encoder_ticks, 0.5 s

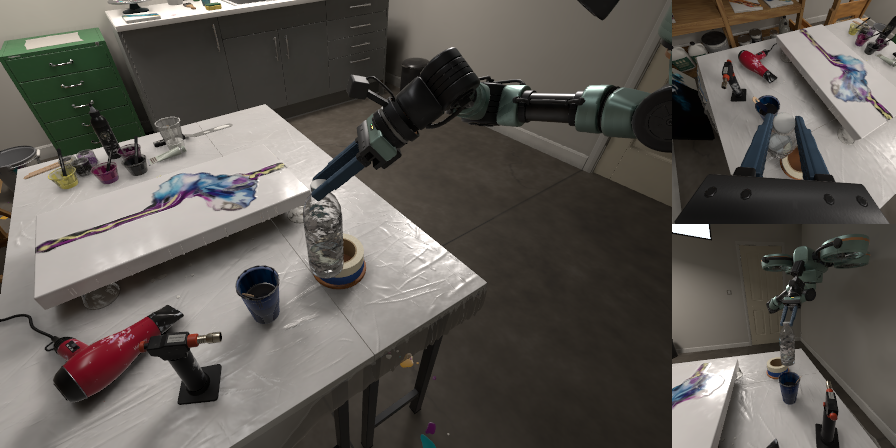R joints 40 74 -68 120 -135 89 52, 573 128 1020, 73 17 -67, 23 -97 0, 31. Torso joints 502. Camera 430 580 1349, 19 -73 -66, -97 -22 -4
2507,2889,1272,3413,509,3064,2643,31,502

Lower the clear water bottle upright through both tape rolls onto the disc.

2614,2861,1267,3469,493,3089,2655,0,502
